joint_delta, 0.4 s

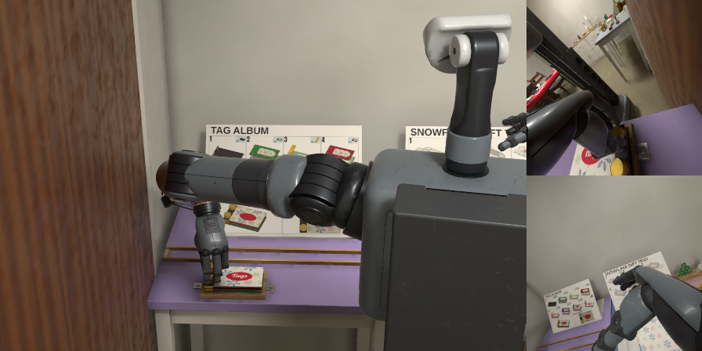R joints 17 45 8 127 -111 69 -113, 489 -92 1213, 12 86 -50, 99 -15 -1, 96, tips 17 -13 122, 29 106 123, 6 107 125, -18 107 121. L joints 35 78 -63 53 -71 97 9, 387 536 853, 1 2 -100, 84 54 2, 20, tips 17 -28 123, 25 -65 124, 6 -64 125, -13 -40 66. Torso joints 702. Base. Camera -1015 39 1787, 88 23 -42, 25 -97 -1

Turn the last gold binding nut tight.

L552513455599333500302483t500493498i500502499m500503498r500500497 B500500500
